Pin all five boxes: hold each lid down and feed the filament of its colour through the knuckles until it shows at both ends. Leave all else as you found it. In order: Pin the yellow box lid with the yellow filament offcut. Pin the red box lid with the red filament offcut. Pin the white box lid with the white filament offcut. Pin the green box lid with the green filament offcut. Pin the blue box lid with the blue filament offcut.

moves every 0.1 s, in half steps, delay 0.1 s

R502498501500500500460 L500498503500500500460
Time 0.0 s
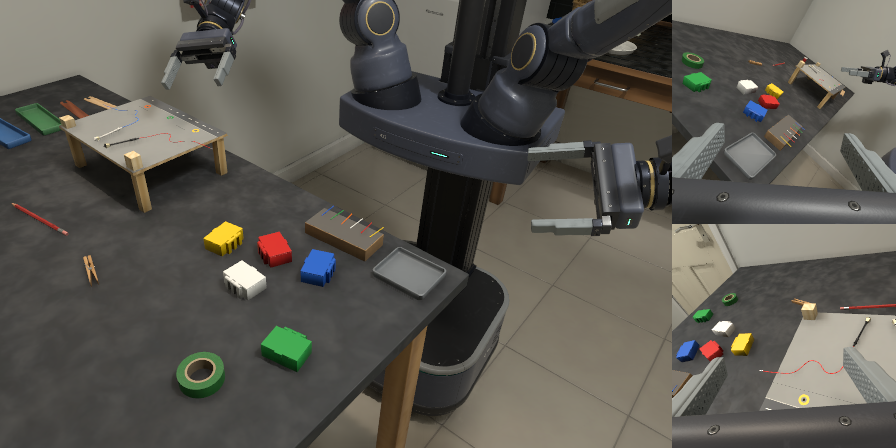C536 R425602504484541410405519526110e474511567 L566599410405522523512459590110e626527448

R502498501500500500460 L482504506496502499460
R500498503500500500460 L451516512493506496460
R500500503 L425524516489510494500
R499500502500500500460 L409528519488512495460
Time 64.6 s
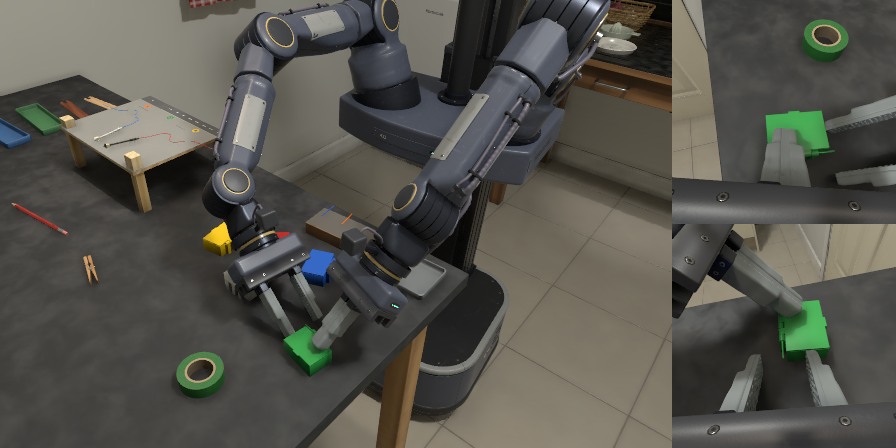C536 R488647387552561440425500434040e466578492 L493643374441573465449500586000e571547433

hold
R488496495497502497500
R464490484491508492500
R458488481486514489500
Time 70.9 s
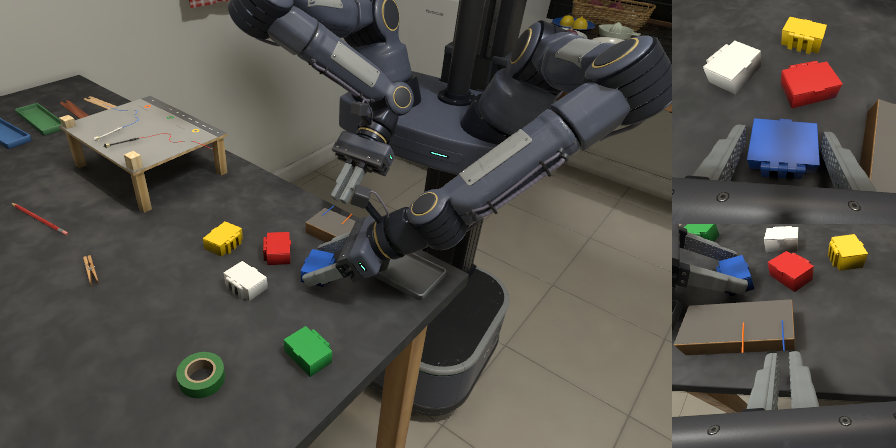C536 R500643465456560433416500555010e464561498 L490647421423559523528500596064e595563422

hold
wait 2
L497492497500514500500
R499500502 L492484491500526500500
R498506499 L487484481500532500500
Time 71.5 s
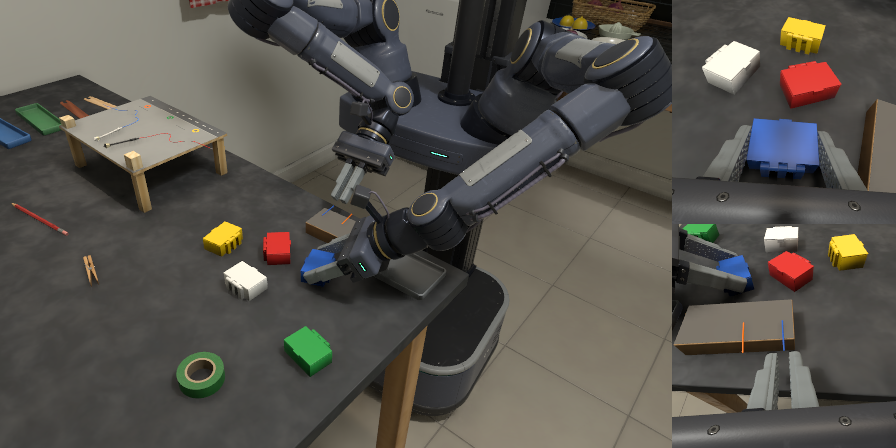C536 R500643465456560433416500555010e464561498 L490646421423559525531500595060e594563422

R495512496 L484492479500532500500
R495512493 L484500479500532500500
R492510491 L484502479499530502500
R494506492 L490508487499520502500
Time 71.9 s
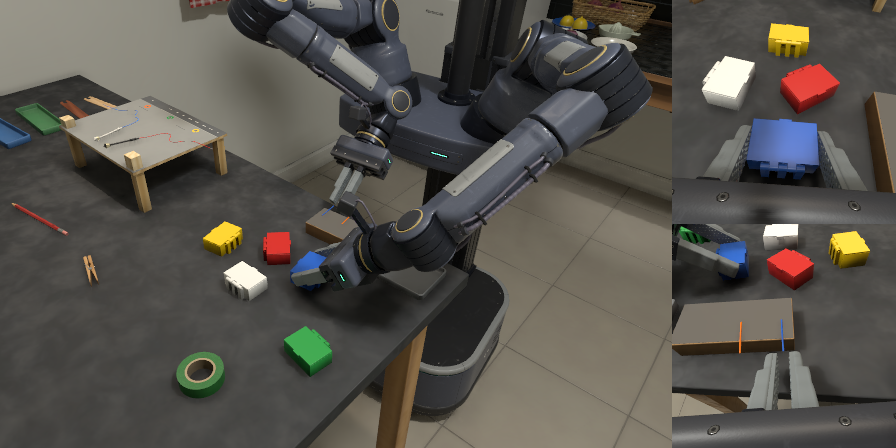C536 R499645464456560433416500555010e463562497 L487645417431559542552500585060e585567422

R495502493 L495512493
L498510499
hold
L502500501
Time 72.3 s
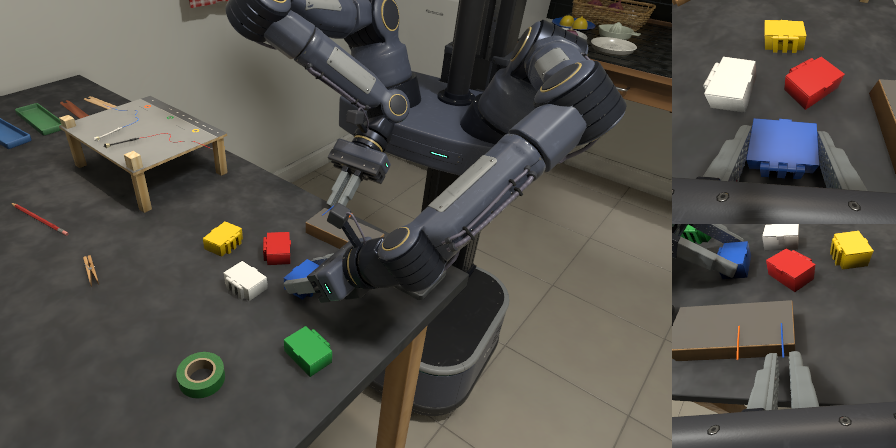C536 R498646462456560433416500555010e463562498 L485647414435558548559500580060e580572422

R500500500500500500490 L502500501498500499514
hold
hold
hold
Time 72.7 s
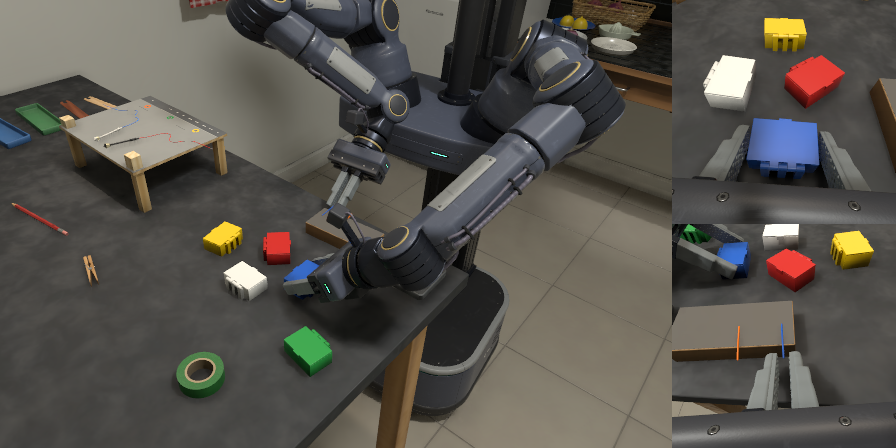C536 R498646462456560433416500555010e463563498 L485647414435559548559500580071e580571423

hold
R500498503
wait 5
R500498503
hold
hold
hold
L503478500
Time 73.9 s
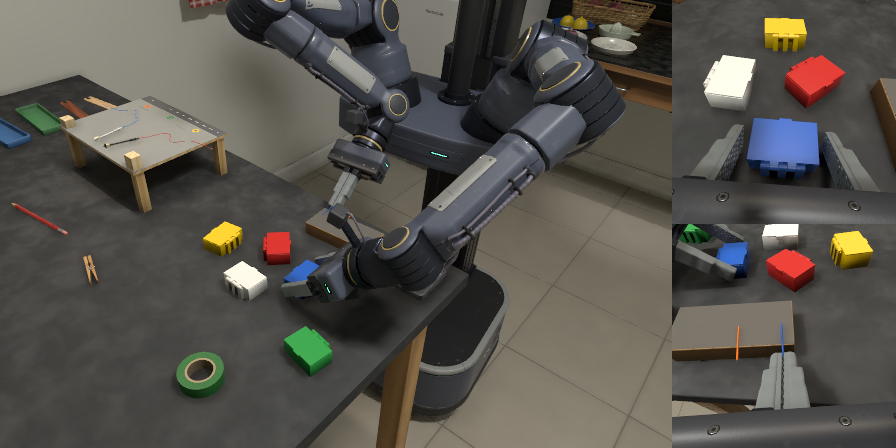C536 R498645462456560433416500555000e462562498 L485647414435559548559500580074e580571423

R500494500 L508460496500500500460e513482500
R501476498 L508460496500500500460
R503456490 L508474496498500499460
R509450461501502498500 L504480498494500492500
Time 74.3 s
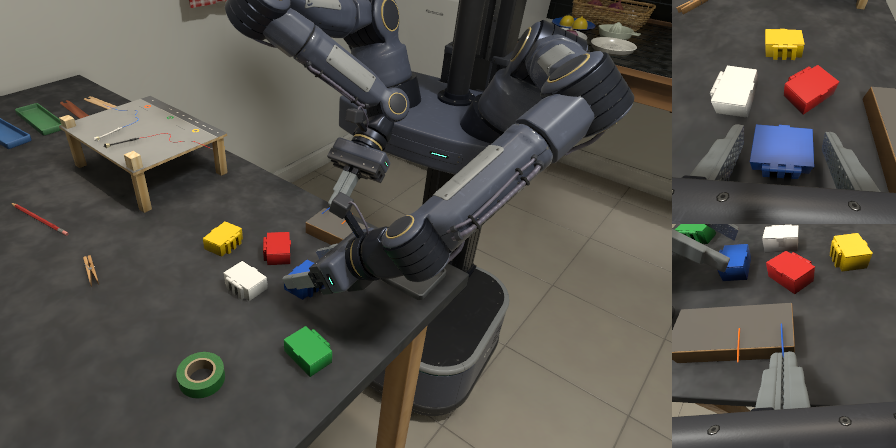C536 R498644462456560433416500555000e462561499 L486641413435559548559500581074e582568423

R512458429501504498500 L501480496490500484500
R517474407500504500500 L498484493487500479460
R516492405500504500500 L497490487485500480460
R518508403 L497496487490500487466
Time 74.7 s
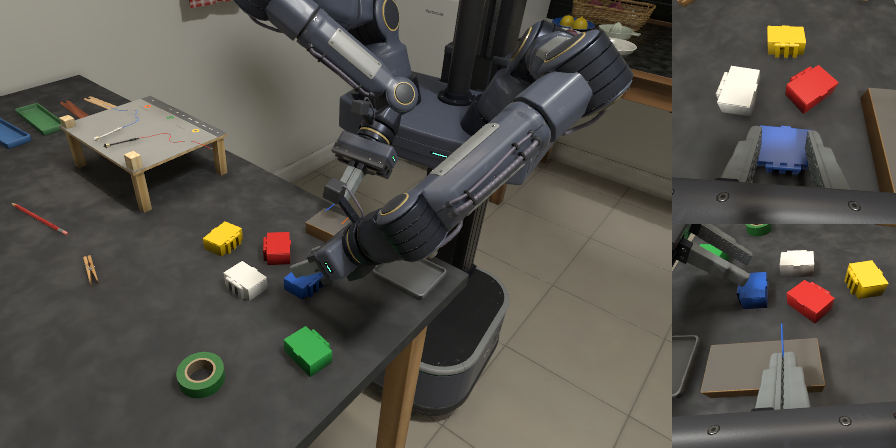C536 R500636449455560435418500557000e465554500 L486638412441568544559500581034e579561425

R515522406500502500500 L496504489
R508540421500504500500 L495512493
R500550440 L497514495
R492542460 L500516500
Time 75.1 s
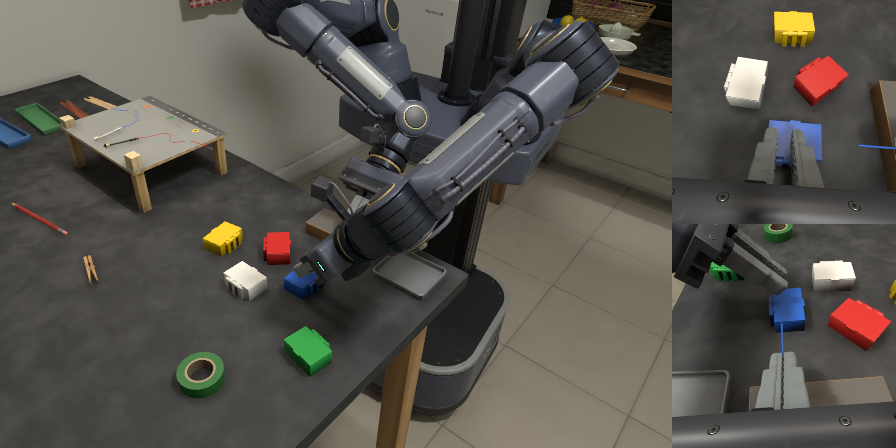C536 R503640430453561436419499559000e471560493 L486639409445573541559499581005e575561426

R489526475 L500518503
R492512491 L500516503
R497504497 L499514502
R500498500498500499500
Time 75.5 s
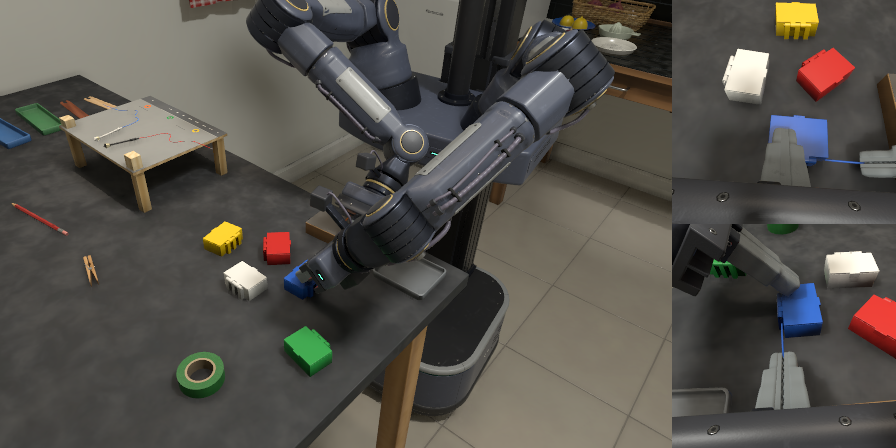C536 R501647423453561436420499559000e473565490 L485642409445573541559500581000e575563426

hold
hold
R498500499
R495500496 L502506501498500499500
R494500495
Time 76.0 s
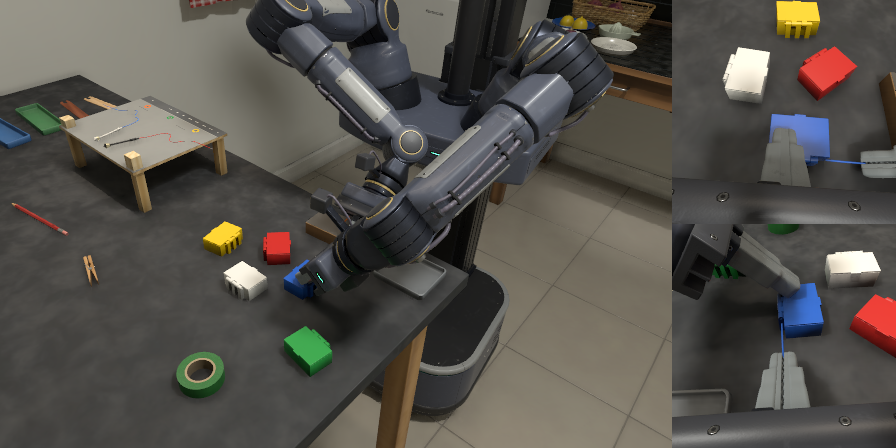C536 R501647423453561436419500559000e472565490 L485643409445573541559500581000e574564426

R494498495
R495498493
R495498493
hold
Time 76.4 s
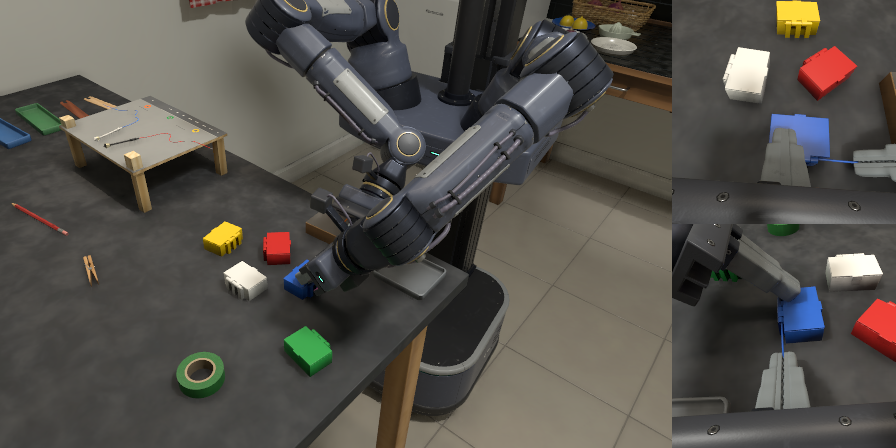C536 R500647421453561436420500559000e472566490 L485643409445573541559500581000e574564426

hold
hold
R497498497
R492498494501500498500
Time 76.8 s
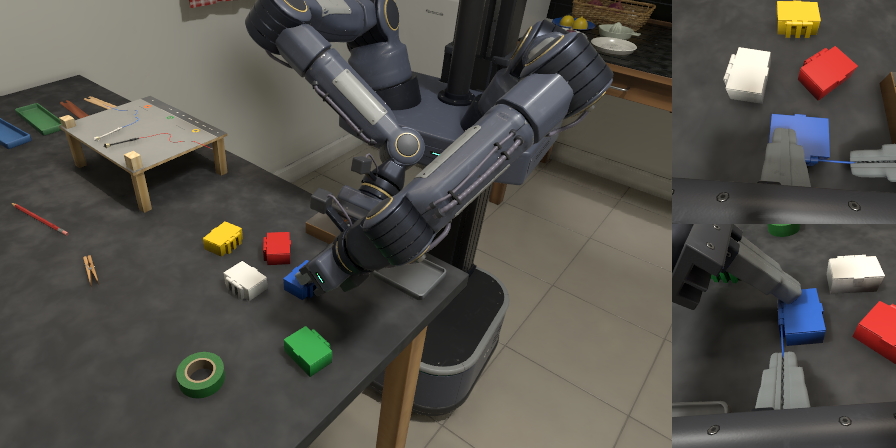C536 R499647421453561436419500559000e472566490 L485643409445573541559500581000e574564426

R491498492
R491498492
R492498491
R492498491
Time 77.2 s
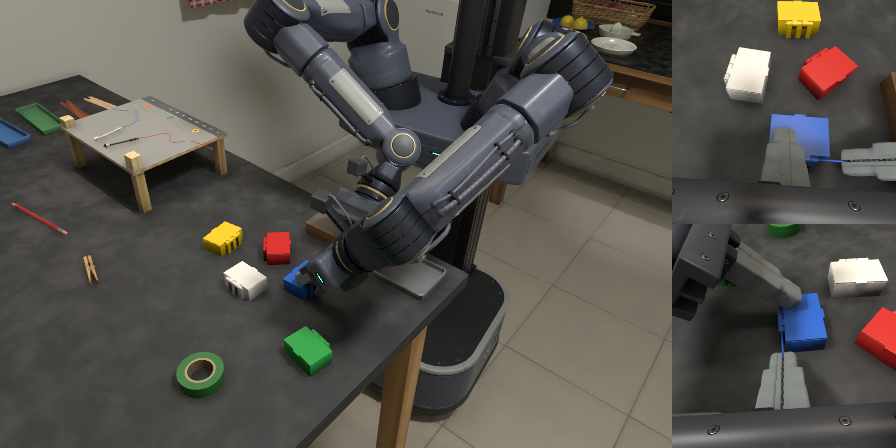C536 R498647419454562436419500559000e471565491 L485643409444573541559500581000e574564426

R494498492 L502506504
R492498494
hold
hold
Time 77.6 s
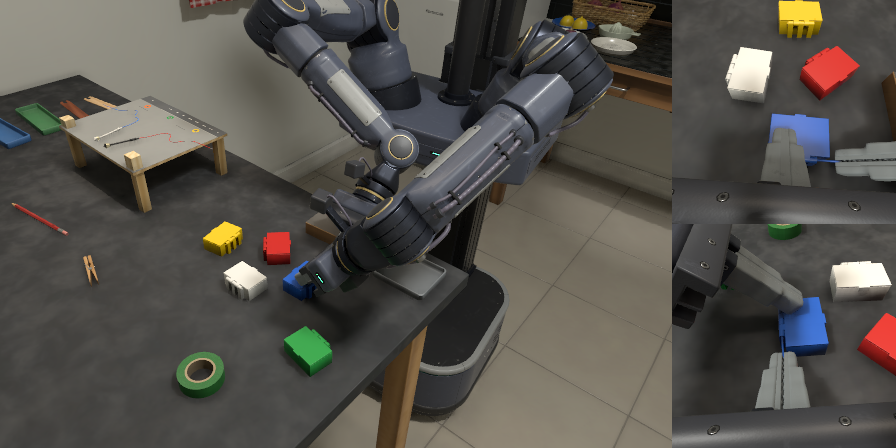C536 R497647417454562436419500559000e471566491 L485643408444573540559501581000e574564426

R496498499
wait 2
R499498502
R500500503
R499500502
R497500497
R495500496
R497500497
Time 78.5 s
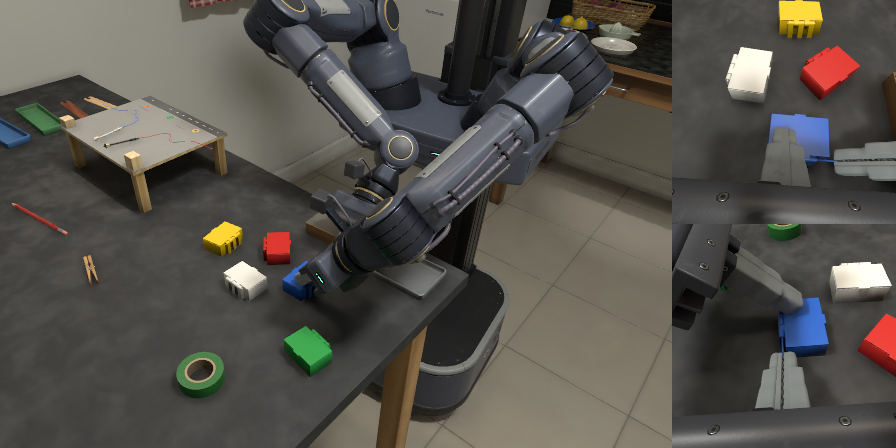C536 R497647417454561436419500559000e471566491 L485643409444573540559501581000e574564426

hold
hold
R499498502
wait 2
R499498502500500500540
R499498502500500500540
R499498502500500500540
R500498500500502500540
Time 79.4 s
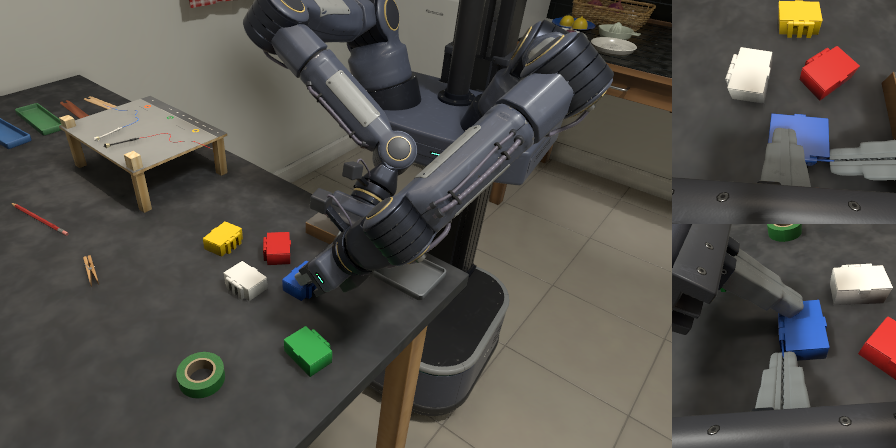C536 R496647416454562436419500559000e471566491 L485643409444573540559501581000e575564426

R500498500500500500538
R500498500500500500500
hold
hold
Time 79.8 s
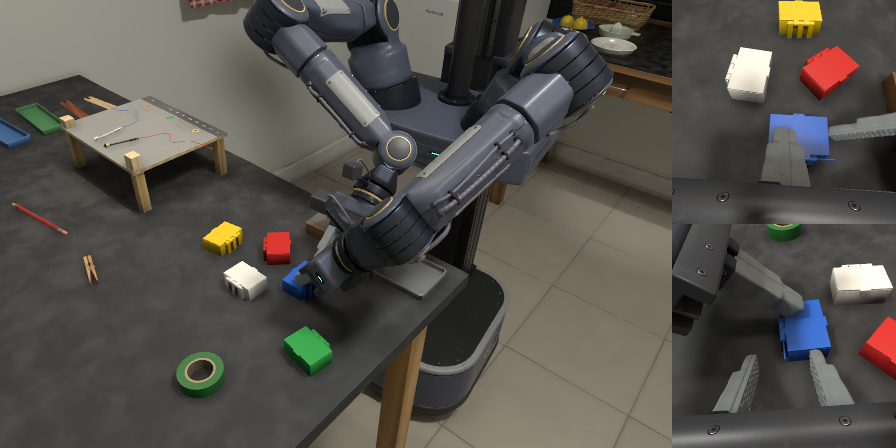C536 R496647416454562437419500559050e471566491 L485643409444573540559501581000e574564426

R493496512499502502500
R476490532496508505500
R469490537492512506500
R482494522492514506500
